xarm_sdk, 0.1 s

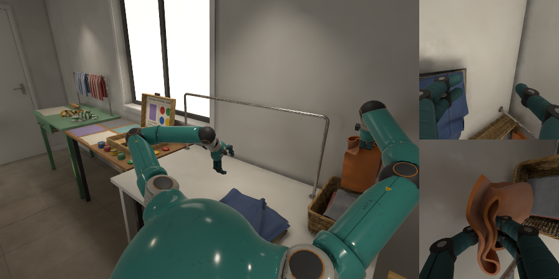R 787 -229 340, 70 0 -71, -71 1 -70, 2, tips 0 -13 146, 12 5 147, -12 6 147. L 510 270 202, 64 1 -77, 77 0 64, 79, tips 0 49 146, 12 -48 147, -12 -48 147. Base. Camera -286 -286 695, 72 60 -36, 64 -77 0
right.set_servo_cartesian([787.4, -229.3, 340.4, -135.6, 0.1, -90.5])
right.set_gripper_position(10)
right.move_thumb(0.0, -13.2, 145.6)
right.move_index(11.5, 5.2, 146.9)
right.move_middle(-11.5, 5.6, 147.4)
left.set_servo_cartesian([510.5, 270.1, 201.7, 140.3, -0.4, 90.1])
left.set_gripper_position(536)
left.move_thumb(0.0, 48.7, 145.7)
left.move_index(11.5, -48.1, 146.9)
left.move_middle(-11.5, -47.7, 146.8)
base.move(0.0, 0.0, 0.0)

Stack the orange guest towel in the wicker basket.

right.set_servo_cartesian([796.9, -228.7, 328.2, -135.5, 0.1, -90.5])
right.set_gripper_position(0)
right.move_thumb(0.0, 21.3, 124.4)
right.move_index(11.5, -21.6, 131.3)
right.move_middle(-11.5, -21.2, 131.9)
left.set_servo_cartesian([510.4, 270.3, 201.7, 140.3, -0.4, 90.1])
left.set_gripper_position(540)
left.move_thumb(0.0, 48.9, 145.6)
left.move_index(11.5, -48.5, 146.9)
left.move_middle(-11.5, -48.1, 146.7)
base.move(-0.1, 0.2, 0.0)
